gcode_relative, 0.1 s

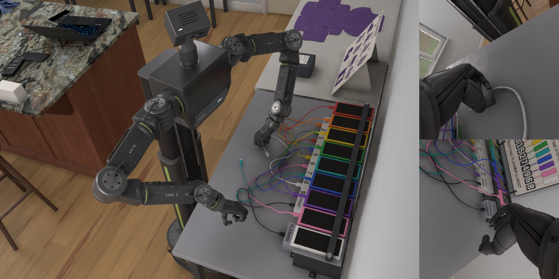R 405 -264 140, 28 -20 -94, 59 81 0, 16, tips 14 20 90, 14 59 91, 5 37 62, -8 33 56, -18 33 50. L 215 205 2, 12 -8 -99, 55 84 0, 0, tips 14 -32 91, 16 -43 92, 5 -38 53, -9 -36 47, -18 -35 43. Base. Camera 918 -864 1370, -49 51 -71, 79 60 -11

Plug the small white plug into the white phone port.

T1 G91 G1 X0.0 Y0.0 Z0.0 A0.0 B0.0 C0.0 S15.5
T2 G91 G1 X-0.5 Y-0.2 Z-0.2
